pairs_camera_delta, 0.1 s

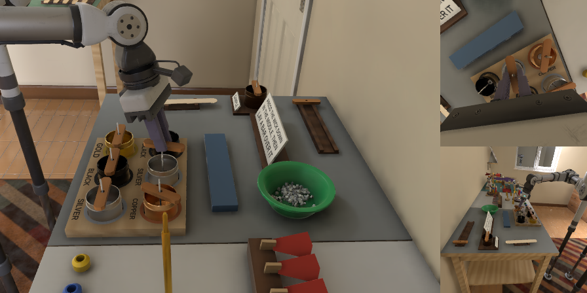R -108 -10 732, 21 83 52, -20 55 -81, 17. Base. Camera 529, 5 -82 -57

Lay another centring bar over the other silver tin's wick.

position x=-5 y=-1 z=+8 rotation rx=+0.1 ry=+0.0 rz=+0.0 grip=-17 | base forward=+0 left=+0 turn_left=+0.0
